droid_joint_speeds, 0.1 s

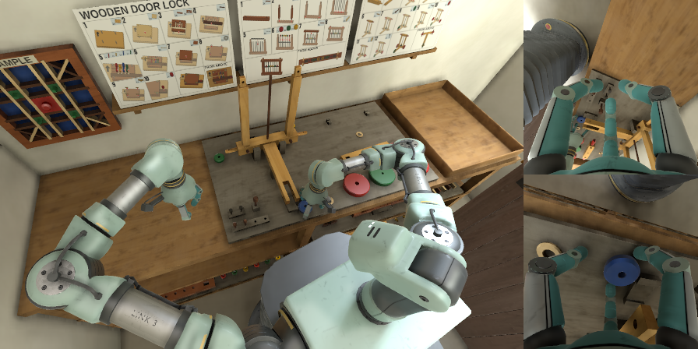R joints 71 47 -92 122 101 -100 43, 390 -200 835, 0 0 -100, 42 91 0, 75, tips 0 -46 147, 39 23 147, -40 23 147. L joints 109 46 -98 106 141 -113 -38, 474 233 1074, 0 0 -100, 71 71 0, 27, tips 0 22 146, 19 -11 146, -19 -11 146. Torso joints 382. Base. Camera 58 215 1780, 49 -28 -83, -47 -88 2

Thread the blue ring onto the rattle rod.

[0.02, -0.01, 0.00, 0.01, 0.02, -0.01, 0.02, 0.52, 0.000, -0.070, 0.000, 0.049, 0.029, 0.000, -0.051, 0.029, 0.000, 0.00, 0.00, 0.00, -0.01, 0.00, 0.00, 0.00, 0.81, 0.000, 0.000, 0.000, 0.000, 0.000, 0.000, 0.000, 0.000, 0.000, 0.000, 0.000, 0.000, 0.00]
